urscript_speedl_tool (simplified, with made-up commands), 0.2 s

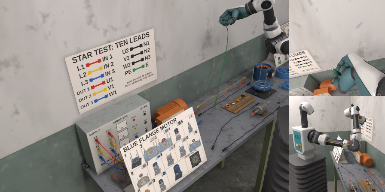R 349 415 1310, -74 64 -22, -28 0 96, 0, tips 20 35 106, 19 54 108, 7 45 63, -10 43 56, -22 42 50. Base. Camera 1004, -5 52 85, 100 9 0

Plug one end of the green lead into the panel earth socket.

speedl(in_tool([0.000, 0.000, 0.000, 0.00, 0.00, 0.00]), a=5)
rq_move(255)
set_thumb([0.000, 0.000, 0.000])
set_index([0.000, 0.000, 0.000])
set_middle([0.000, 0.000, 0.000])
set_ring([0.000, 0.000, 0.000])
set_little([0.000, 0.000, 0.000])
set_base([0.000, 0.000, 0.00])
